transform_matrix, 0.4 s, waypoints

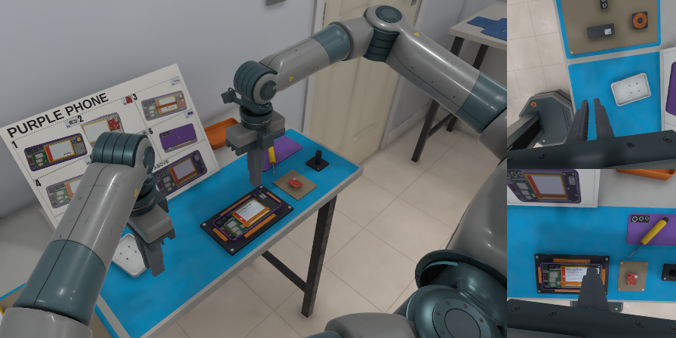R 557 58 923, 0 0 -100, -14 -99 0, 0. L 512 372 940, 0 0 -100, 100 -2 0, 13. Base. Camera 83 537 1545, 53 -53 -66, -70 -71 0
right matrix: 0.990 -0.139 -0.002 0.557 -0.139 -0.990 -0.001 0.058 -0.002 0.001 -1.000 0.923; gripper: 0.000
left matrix: 0.017 1.000 -0.003 0.512 1.000 -0.017 0.002 0.372 0.002 -0.003 -1.000 0.940; gripper: 0.013
base: 0.000 0.000 0.000

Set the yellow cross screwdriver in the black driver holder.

right matrix: 0.852 -0.429 -0.300 0.602 -0.387 -0.902 0.192 -0.020 -0.352 -0.047 -0.935 0.916; gripper: 0.030
left matrix: 0.017 1.000 -0.003 0.512 1.000 -0.017 0.002 0.372 0.002 -0.003 -1.000 0.939
